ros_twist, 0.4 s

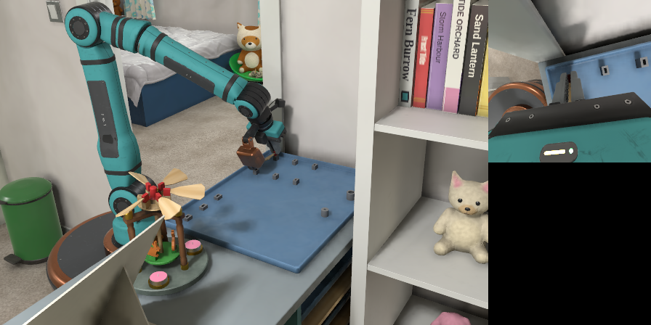R 511 205 823, 4 49 -87, 100 -8 0, 7. Camera 1266 -1148 1494, -49 76 -42, 85 52 -6

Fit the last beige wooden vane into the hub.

twist: {linear: {x: 0.004, y: -0.089, z: 0.133}, angular: {x: 0.00, y: 0.00, z: -0.12}}
gripper: {position: 0.000}
